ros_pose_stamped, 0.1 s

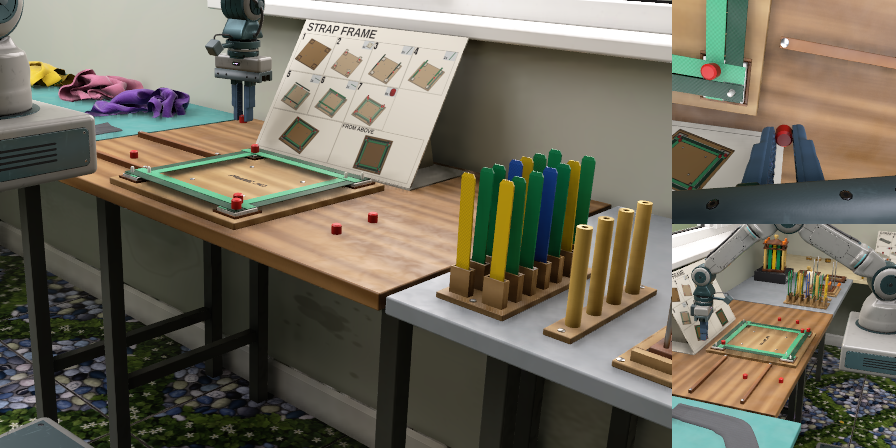R 666 88 81, 0 0 -100, -20 98 0, 15. Base. Camera -550 -1202 422, 73 61 -31, 65 -76 3
pose: {position: {x: 0.6661, y: 0.0881, z: 0.0811}, orientation: {x: -0.099, y: 0.995, z: 0.001, w: 0.002}}
gripper: {position: 0.0151}
base: {forward: 0.0000, left: 0.0000, turn_left: 0.000}

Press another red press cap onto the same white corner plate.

pose: {position: {x: 0.6526, y: 0.0474, z: 0.0810}, orientation: {x: -0.099, y: 0.995, z: 0.000, w: 0.001}}
gripper: {position: 0.0000}
base: {forward: 0.0001, left: 0.0000, turn_left: 0.000}
